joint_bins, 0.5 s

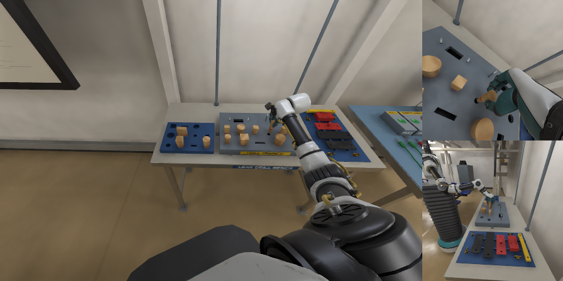R joints 21 44 77 31 -66 17, 508 -573 104, 0 -1 -100, 91 -42 0, 17, tips 15 28 124, 24 61 125, 6 60 126, -10 43 56, -22 42 51. Torso joints 448. Base. Head -23 49. Camera 63 -36 672, 61 -25 -75, -39 -92 0

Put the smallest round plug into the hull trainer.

127 120 114 123 142 122 5 129 132 127 127 126 127 128 126 127 128 128 128 128 128 128 128 128 128 128 128 128
